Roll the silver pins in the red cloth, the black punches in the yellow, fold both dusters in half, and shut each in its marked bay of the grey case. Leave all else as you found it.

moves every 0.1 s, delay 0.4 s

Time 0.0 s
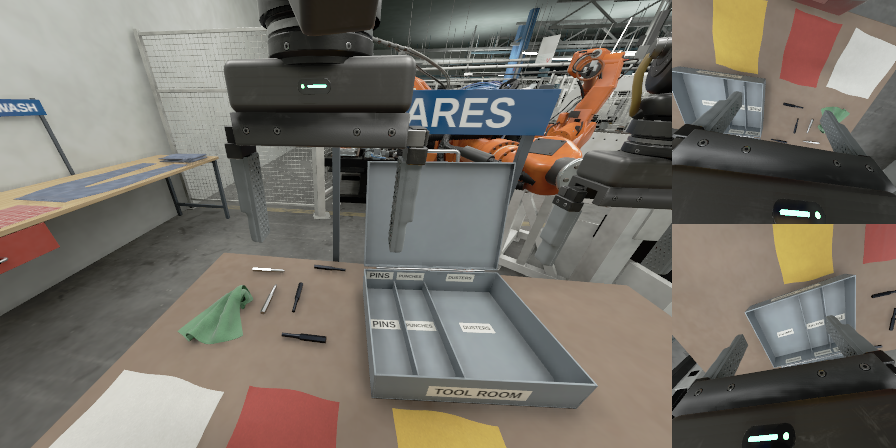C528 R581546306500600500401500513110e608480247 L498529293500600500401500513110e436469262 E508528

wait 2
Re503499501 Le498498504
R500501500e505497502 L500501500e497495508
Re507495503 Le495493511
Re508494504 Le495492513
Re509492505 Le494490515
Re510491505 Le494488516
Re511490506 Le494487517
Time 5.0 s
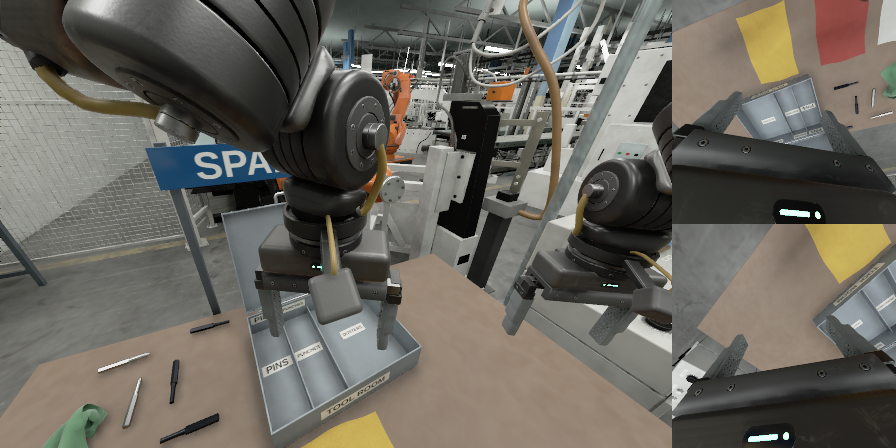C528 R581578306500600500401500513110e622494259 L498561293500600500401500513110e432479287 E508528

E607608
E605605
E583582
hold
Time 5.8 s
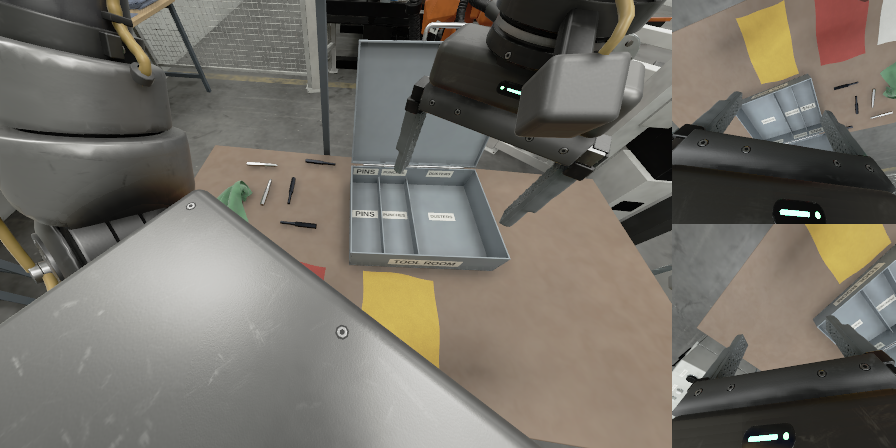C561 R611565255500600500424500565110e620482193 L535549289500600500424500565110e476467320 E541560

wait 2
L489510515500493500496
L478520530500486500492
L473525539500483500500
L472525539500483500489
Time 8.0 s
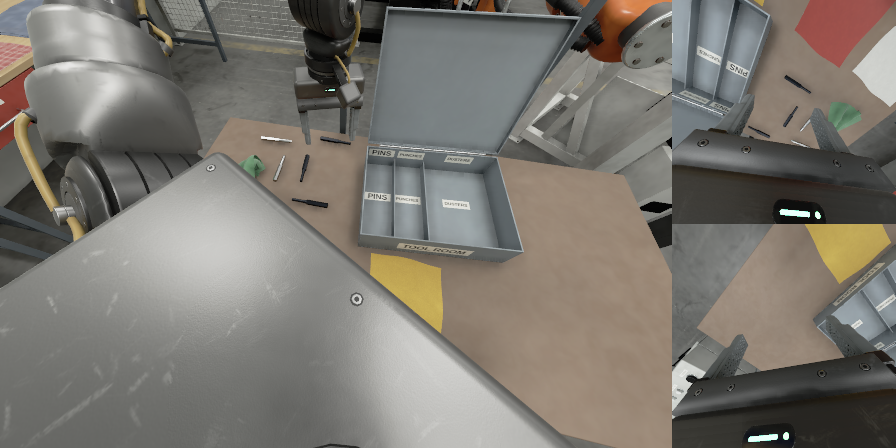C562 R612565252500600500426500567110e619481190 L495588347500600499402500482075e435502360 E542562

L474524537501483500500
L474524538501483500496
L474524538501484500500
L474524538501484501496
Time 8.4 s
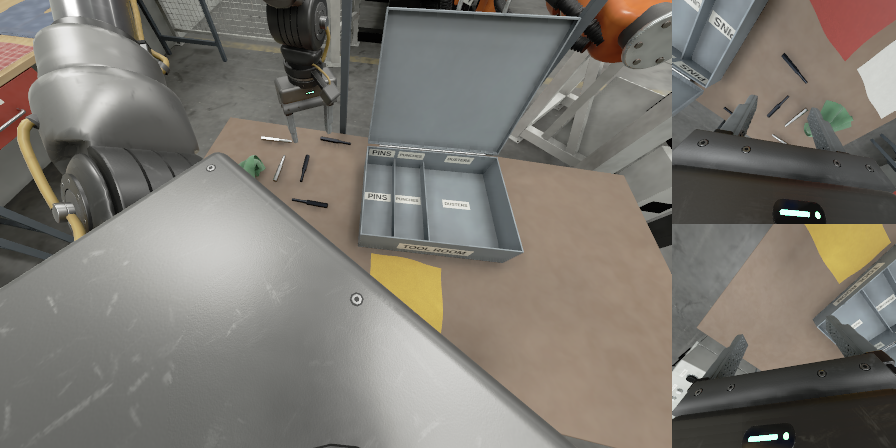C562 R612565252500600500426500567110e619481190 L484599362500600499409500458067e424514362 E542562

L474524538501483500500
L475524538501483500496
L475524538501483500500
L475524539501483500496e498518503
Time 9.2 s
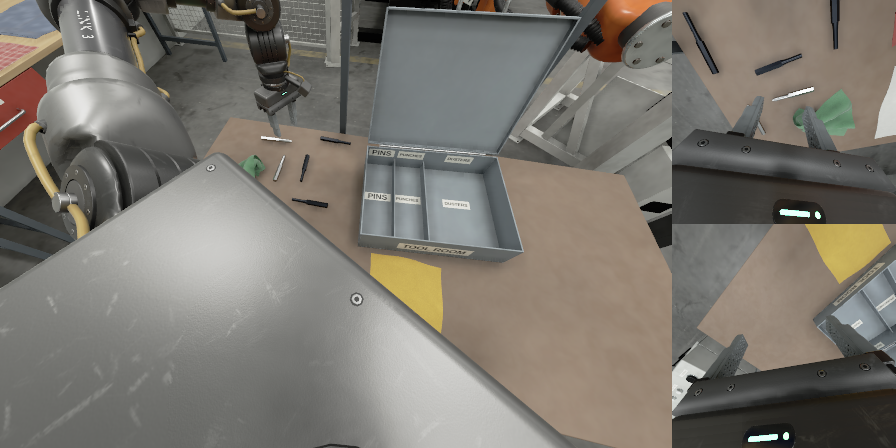C562 R612565252500600500426500567110e619481190 L462620393500600499440499420051e414532363 E542562

L476523539501484500500e515518509
L477524538502484500500e517521510
L482526531501487500500e521521510
Re499501500 L489527523501492499500
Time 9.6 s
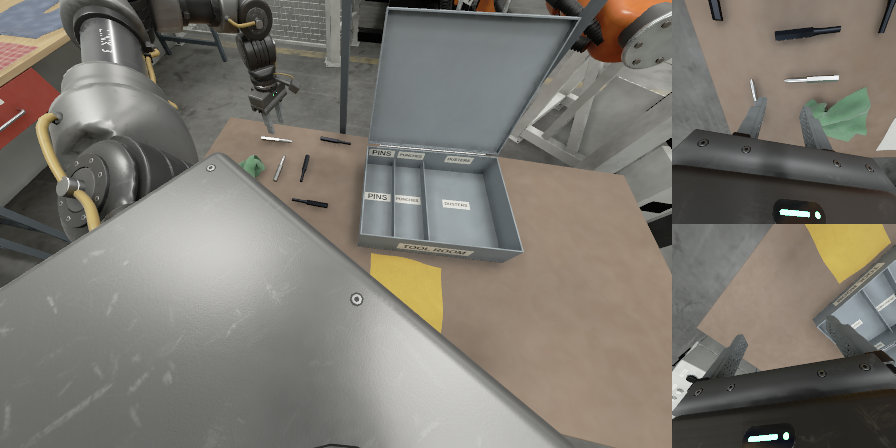C562 R612565252500600500426500567110e619481190 L450630409500600499461499408044e417539365 E542562

L497527514501496499500
L502525508502499500497
L502517503501500500497
hold
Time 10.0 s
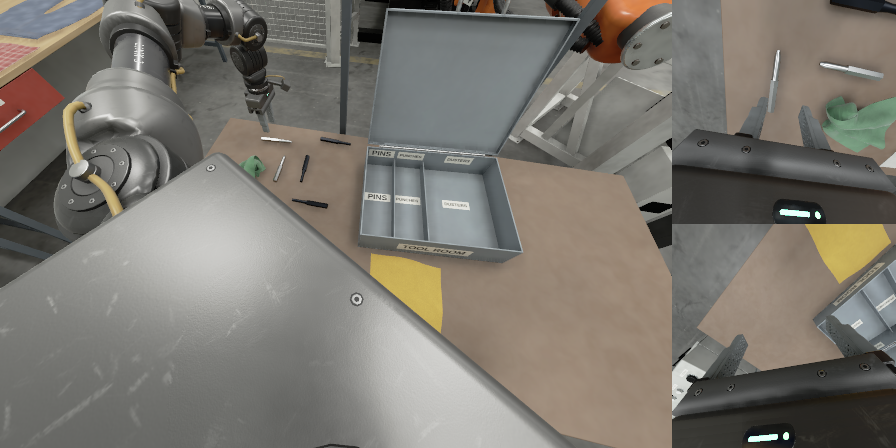C562 R612564252500600500426500567110e618481189 L441640422500600499481499402044e425546369 E542562

hold
hold
hold
hold
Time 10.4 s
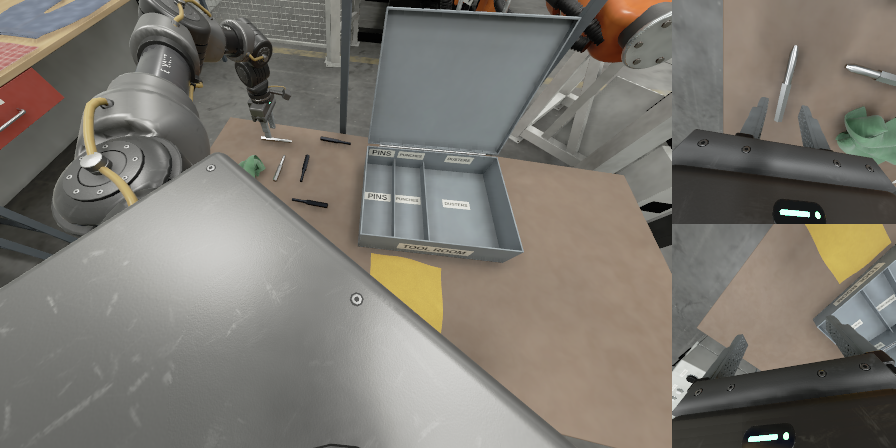C562 R612565252500600500426500567110e619481190 L440650425500600500484500401041e429552370 E542562

hold
hold
L500501500500500500497
L500503500
L501505500
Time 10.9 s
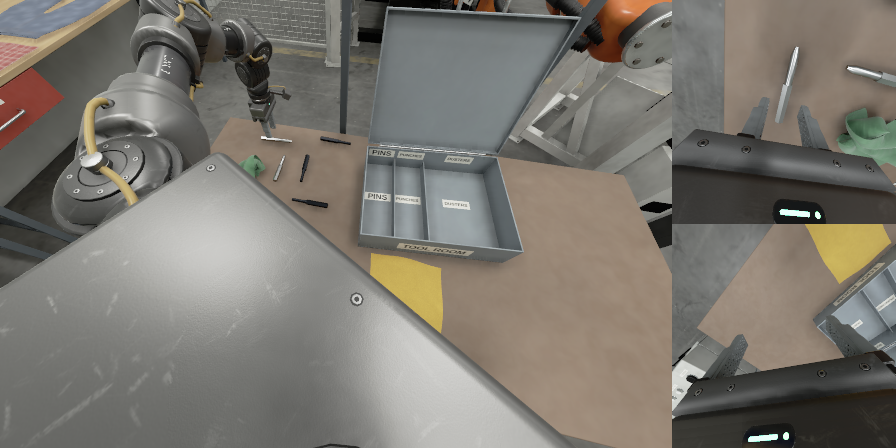C562 R612565252500600500426500567110e619481190 L441650425500600500483500401041e429552370 E542562

L501506500
L501506500
L500506500
L500505500500500500496
L500505500
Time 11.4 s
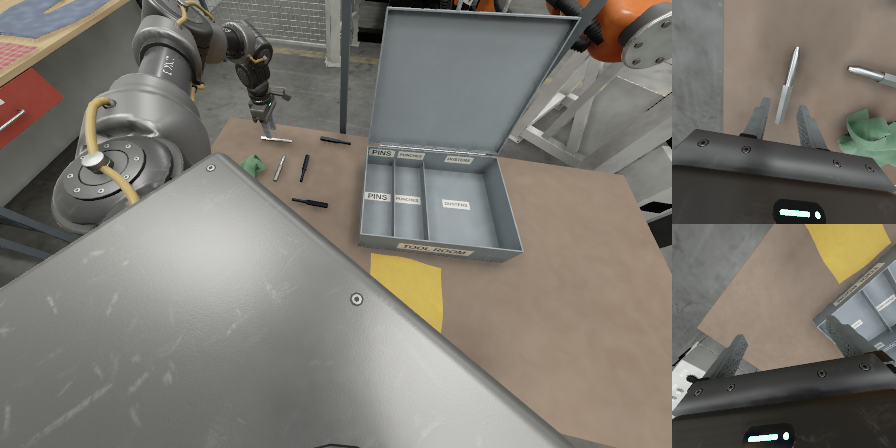C562 R612565252500600500426500567110e619481190 L441651425500600500484500401038e430553371 E542562

L501505500
L501506499
L500506499
L500506500
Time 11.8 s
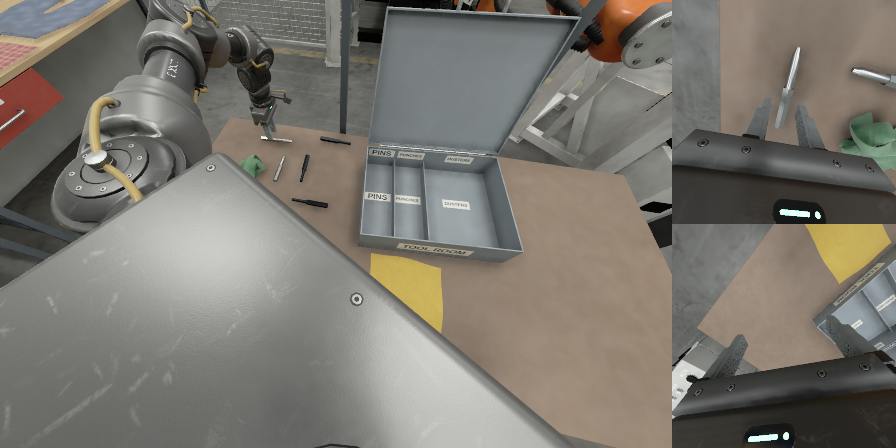C562 R612565252500600500426500567110e619481190 L441654425500600500484500401034e431555371 E542562

L500505500
L500505500
L500504500
L500504500
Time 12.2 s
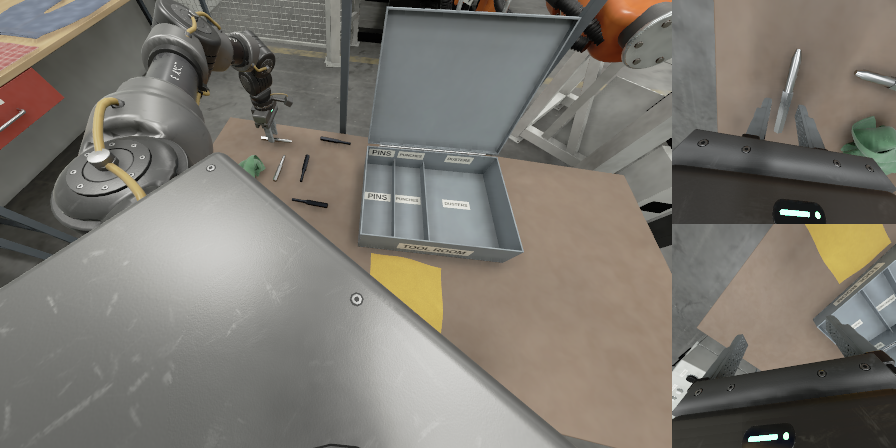C562 R612565252500600500426500567110e619481190 L441656425500600500484500401034e432556371 E542562

L500504500
hold
L501501500
hold
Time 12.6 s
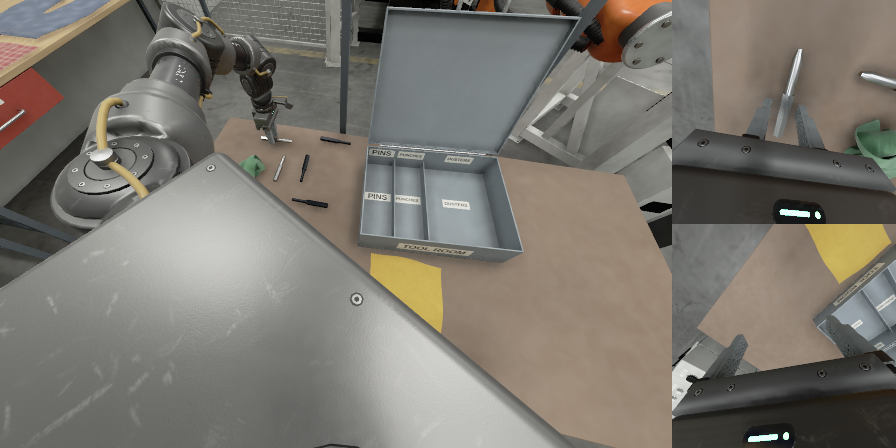C562 R612565252500600500426500567110e619481190 L441659425500600500484500401034e432558371 E542562

hold
L500500500501500500495
hold
L499499500500500500495
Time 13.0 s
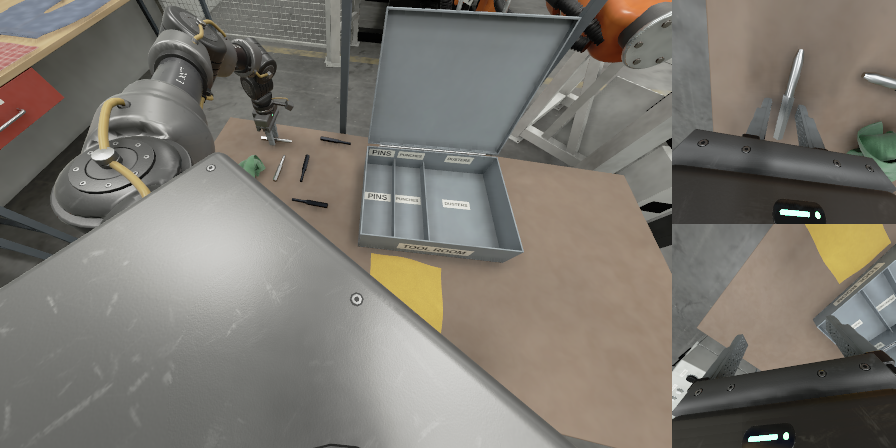C562 R612565252500600500426500567110e619481190 L441660425500600500484500401034e433558371 E542562

L500499500500500500495
L500500500
L500500500500500500495
L500500499500500500495
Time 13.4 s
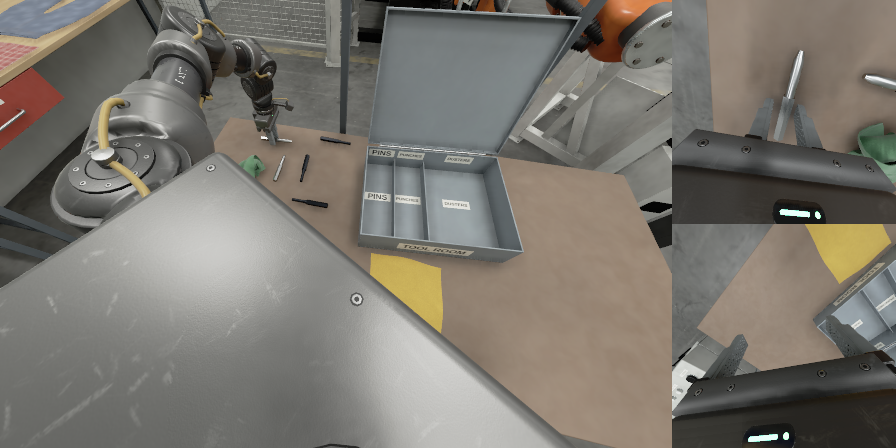C562 R612565252500600500426500567110e619481190 L441660425500600501483501401029e432558371 E542562

hold
L500500500500500500495
L500500500500500500495
L500500500500500500495
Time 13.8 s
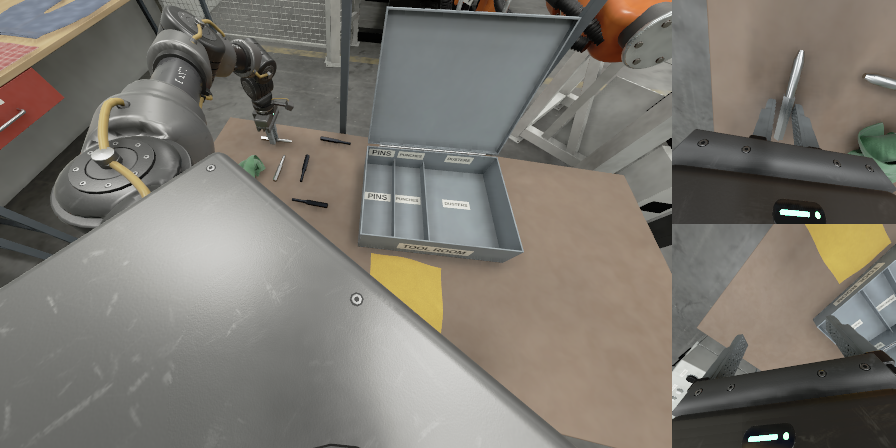C562 R612565252500600500426500567110e619481190 L441660425500600500483500401024e432558371 E542562

L500498499
L501487498500500500495
L502475496
L505469490500500500504
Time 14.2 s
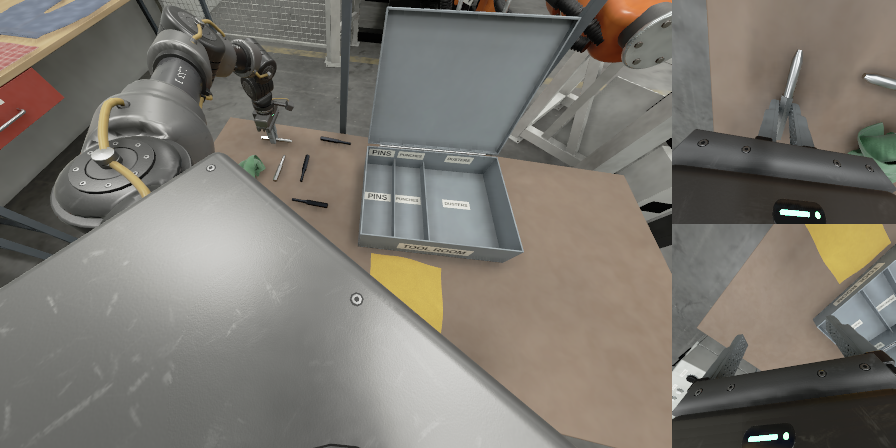C562 R612565252500600500426500567110e619481190 L441660425500600501483501401016e432558371 E542562

L509471481
L514480470499499500500
L517490462
L519495458499500500500
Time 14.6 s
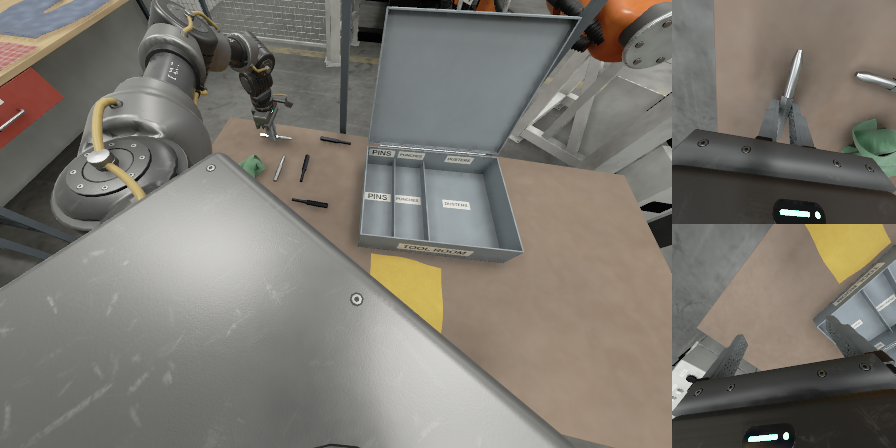C562 R612565252500600500426500567110e619481190 L442653424500600501483501401015e427552370 E542562

L519496456
L519495456
L519495455
L520495456
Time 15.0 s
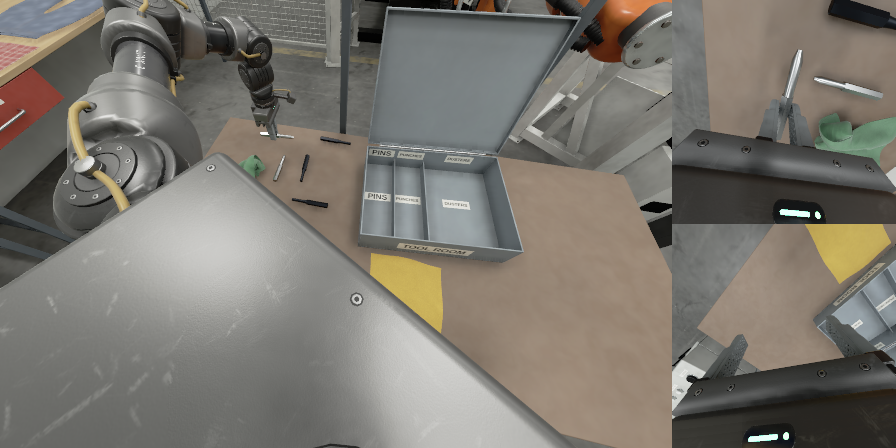C562 R612565252500600500426500567110e619481190 L448646411500600500484500401015e416548366 E542562

L520495456
L520496456
L518496459
L511497474
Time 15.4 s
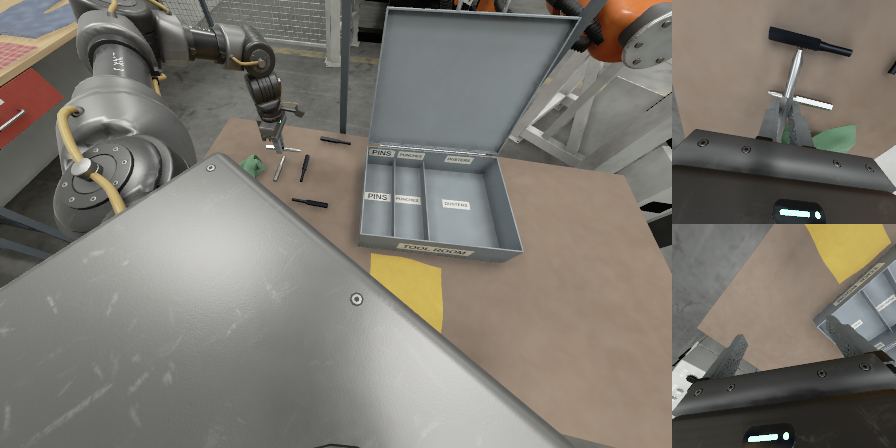C562 R612565252500600500426500567110e619481190 L456644392500600501484500401015e410548363 E542562

L504499490
hold
hold
hold
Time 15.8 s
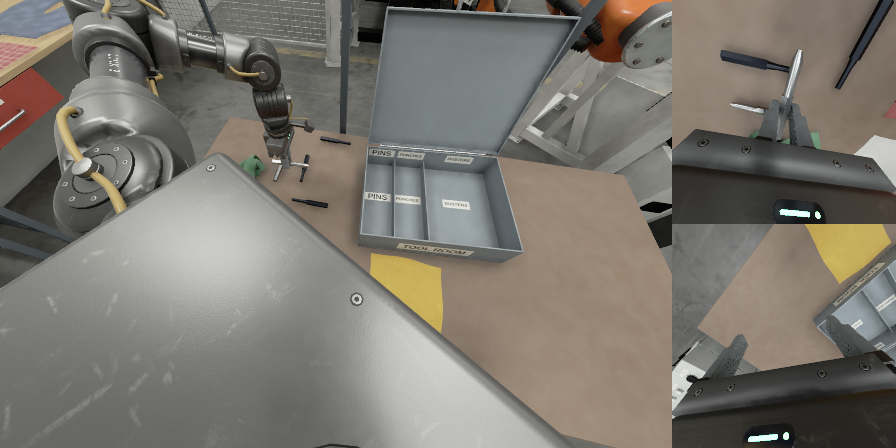C562 R612565252500600500426500567110e619481190 L464642375500600500484500401015e410548363 E542562

hold
R500499499
R500497500e500497500 L500500499e502496501
R500493500e500493500 Le503493502
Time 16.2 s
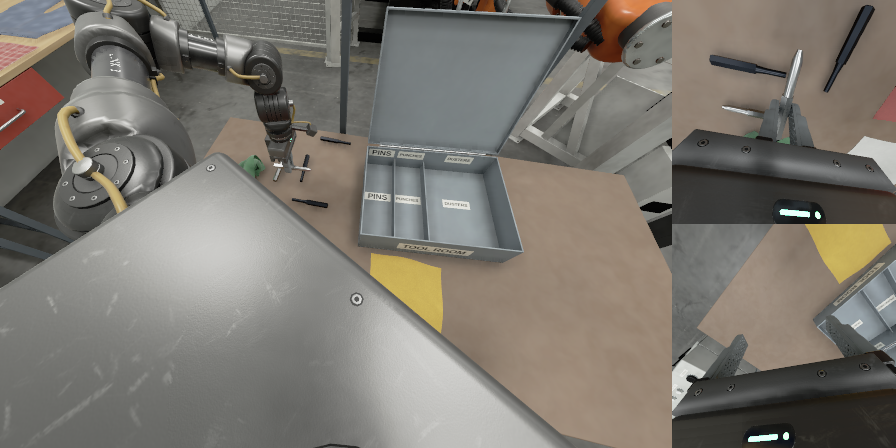C562 R612565252500600500426500567110e619481190 L464642374500600500484500401015e410548363 E542562

R500490500e501490500 Le504492502
R500487499e501487500 L500500500e504492502
R500485499e500484500 Le505490503
R500482500e500482500 Le506488503
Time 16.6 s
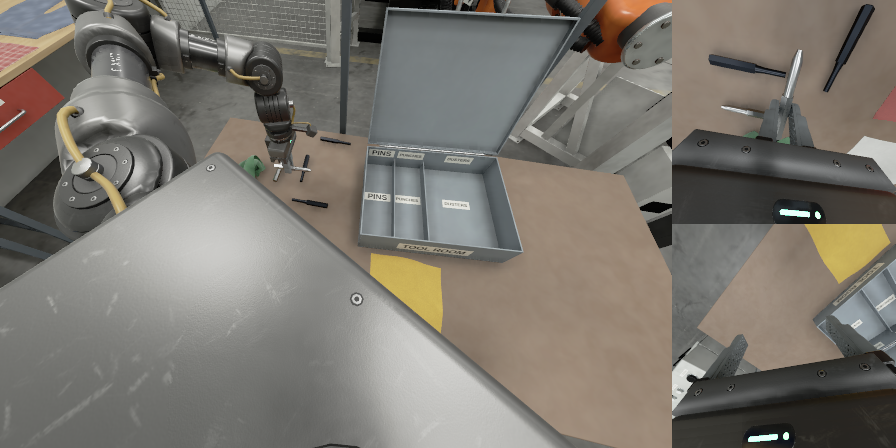C562 R612565252500600500426500567110e619481190 L464644374500600500484500401015e411548363 E542562

R500481500e500481500 Le506487503
R500479500e500479500 Le506487503
R500479499e500479500 Le506487503
R500479500e500479500 Le507487503
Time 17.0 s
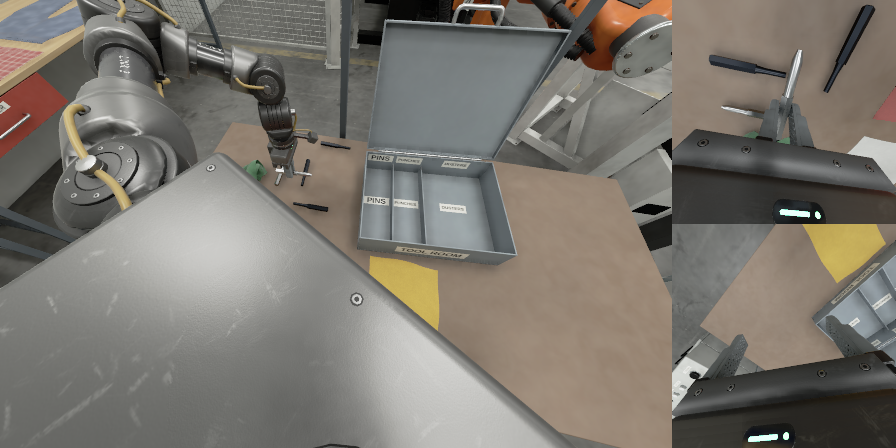C562 R612565252500600500426500567110e619481190 L464650374500600500484500401015e413550364 E542562

R500480500e500480500 Le507488503
R500481500e501481500 Le506489502
R500483499e501482500 Le506490502
R500486499e501485500 Le505491502
